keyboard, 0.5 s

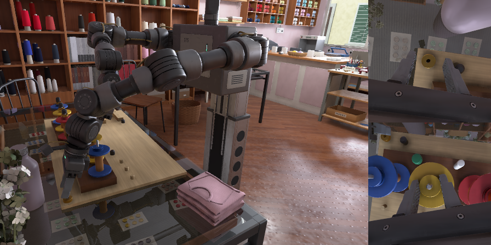R -336 393 872, -30 88 -36, -78 -1 62, 34. L -351 490 660, -31 94 -15, -45 0 89, 48. Base. Camera 548, 1 36 93, 100 -4 0

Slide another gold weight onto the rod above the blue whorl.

R> f8 x33
